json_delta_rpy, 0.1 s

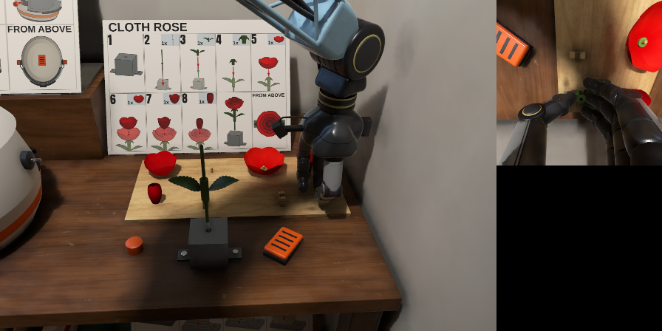R 872 -172 37, 7 2 -100, 96 29 7, 15, tips 0 -17 175, 30 15 177, 0 21 179, -30 15 177. Base. Camera 257 -170 482, 81 19 -55, 23 -97 1

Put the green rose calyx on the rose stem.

{"arm": {"position": {"x": 0.3, "y": 0.1, "z": 1.6}, "grip": 0.00}}
